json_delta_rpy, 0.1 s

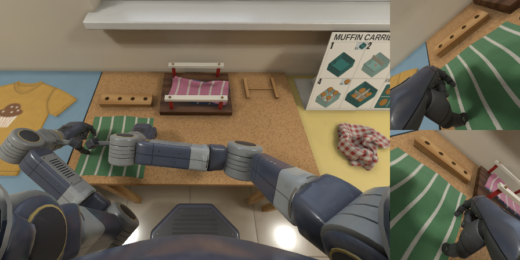R 385 193 20, -1 5 -100, 100 -3 -1, 41, tips 15 8 124, 15 85 125, 6 43 74, -10 40 66, -21 39 60. L 390 392 19, -1 -5 -100, -100 3 1, 41, tips 15 -8 124, 14 -85 126, 7 -44 74, -10 -40 66, -22 -39 60. Base. Head 0 60. Camera 99 2 621, 50 0 -87, 0 -100 0

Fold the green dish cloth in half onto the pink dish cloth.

{"right": {"position": {"x": -0.4, "y": 0.0, "z": -1.3}, "grip": 0.42}, "left": {"position": {"x": -0.2, "y": 0.0, "z": -1.5}}}
